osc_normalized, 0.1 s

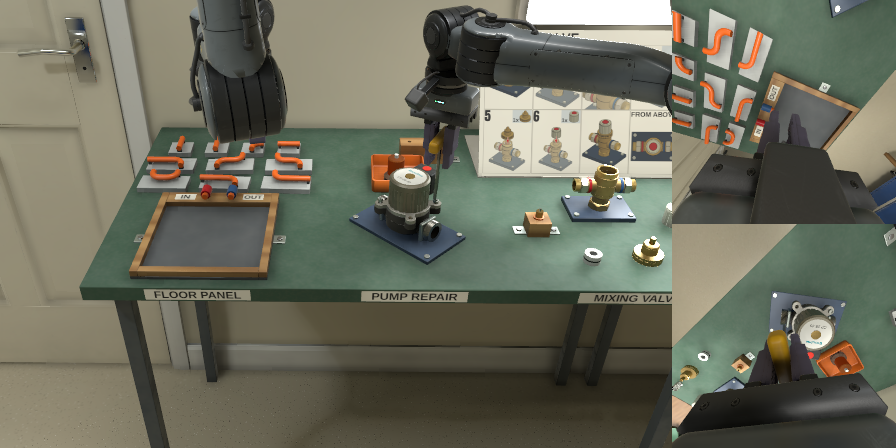R 196 -74 177, 0 0 -100, 46 89 0, 21. L 299 240 168, 0 0 -100, -98 -20 0, 16. Base. Camera -767 89 701, 83 1 -56, 1 -100 0

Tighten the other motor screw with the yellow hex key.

[-0.020, 0.030, 0.000, 0.000, -0.001, 0.313, 0.68, 0.000, 0.000, 0.000, 0.000, 0.000, 0.000, 0.65, 0.000, 0.000, 0.000]
